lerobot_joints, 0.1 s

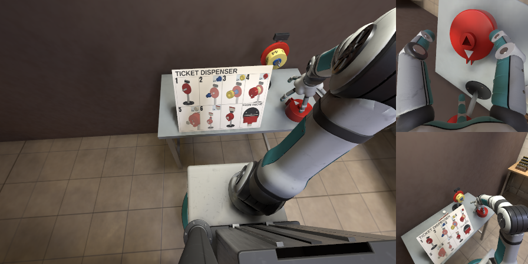R joints 36 10 119 -18 24 -81, 490 -351 125, 30 -38 -88, 53 83 -17, 156, tips 0 -86 147, 82 -27 147, 50 69 147, -51 69 147, -82 -26 147. Torso joints 565. Base. Camera 5 182 692, 47 -3 -88, -6 -100 0
{"j1.pos": 36.1, "j2.pos": 10.1, "j3.pos": 119.4, "j4.pos": -18.2, "j5.pos": 23.5, "j6.pos": -81.1, "grip.pos": 98, "thumb_x.pos": 0.0, "thumb_y.pos": -86.0, "thumb_z.pos": 146.6, "index_x.pos": 82.2, "index_y.pos": -26.6, "index_z.pos": 146.9, "middle_x.pos": 50.4, "middle_y.pos": 69.2, "middle_z.pos": 146.9, "ring_x.pos": -50.6, "ring_y.pos": 69.3, "ring_z.pos": 146.9, "little_x.pos": -81.9, "little_y.pos": -26.3, "little_z.pos": 146.7, "t1.pos": 565.3, "forward.pos": 0.0, "left.pos": 0.0, "turn_left.pos": 0.0}

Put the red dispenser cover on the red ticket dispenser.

{"j1.pos": 38.3, "j2.pos": 16.1, "j3.pos": 110.3, "j4.pos": -11.5, "j5.pos": 37.9, "j6.pos": -76.9, "grip.pos": 98, "thumb_x.pos": 0.0, "thumb_y.pos": -86.1, "thumb_z.pos": 147.4, "index_x.pos": 82.1, "index_y.pos": -26.5, "index_z.pos": 147.0, "middle_x.pos": 50.3, "middle_y.pos": 69.2, "middle_z.pos": 147.0, "ring_x.pos": -50.7, "ring_y.pos": 69.2, "ring_z.pos": 146.9, "little_x.pos": -81.9, "little_y.pos": -26.2, "little_z.pos": 146.8, "t1.pos": 565.3, "forward.pos": 0.0, "left.pos": 0.0, "turn_left.pos": 0.0}
